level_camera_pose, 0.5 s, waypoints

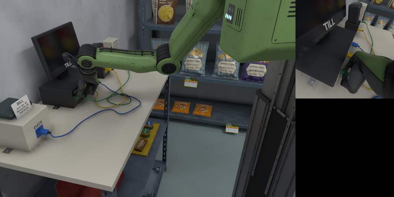R -276 508 909, -38 90 -20, 23 31 92, 0, tips 17 37 106, 18 57 109, 6 45 62, -10 43 56. Base. Camera 539, 0 49 87, 100 0 0
R431627477462590480523531592000t500500500i500500500m500500500r500500500 B500500500

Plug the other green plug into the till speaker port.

R428626478462590479523531592000t506528478i507472475
